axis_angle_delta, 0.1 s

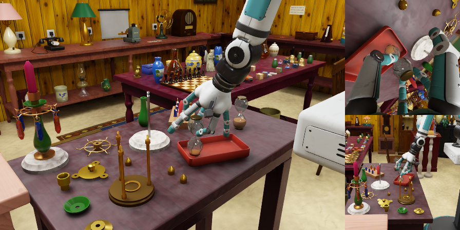R 510 84 103, 49 9 -87, 83 -35 43, 45, tips 0 -31 146, 89 -29 145, 18 25 146, -18 25 146, -94 -30 144. Camera -24 628 433, 71 -60 -37, -65 -76 0

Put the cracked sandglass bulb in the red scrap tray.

position: 0.0 -0.1 -0.1; gripper: 4.8; thumb: 0.0 -0.1 0.0; index: 0.0 0.0 0.0; middle: 0.1 0.1 0.0; ring: -0.1 0.1 0.0; little: 0.0 0.0 0.0
